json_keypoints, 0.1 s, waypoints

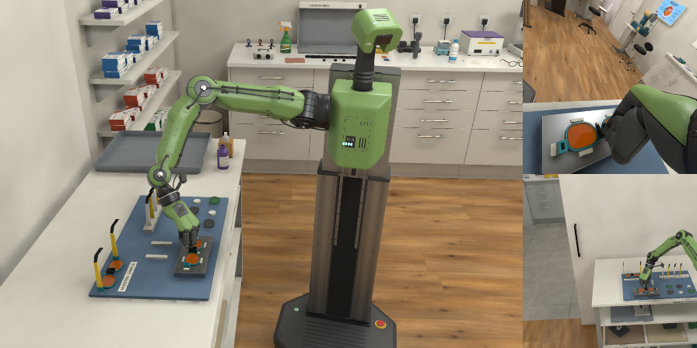R 444 -440 66, -1 1 -100, 51 86 0, 0, tips 21 44 80, 18 47 124, 6 43 74, -10 40 66. Base. Camera 1526 35 915, -86 -21 -46, -24 97 1
{"arm": {"points": [444.4, -441.1, 185.8, 438.6, -448.8, 65.8, 448.9, -431.7, 65.8], "thumb": [21.0, 44.1, 80.3], "index": [17.7, 47.3, 124.4], "middle": [5.7, 43.2, 74.1], "ring": [-9.8, 40.4, 65.9]}, "base": [0.0, 0.0, 0.000]}

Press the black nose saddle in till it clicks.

{"arm": {"points": [441.8, -440.2, 180.3, 436.3, -449.2, 60.4, 446.9, -432.2, 60.3], "thumb": [20.7, 43.9, 81.2], "index": [17.4, 48.3, 125.0], "middle": [5.7, 43.2, 74.0], "ring": [-10.2, 40.0, 66.7]}}
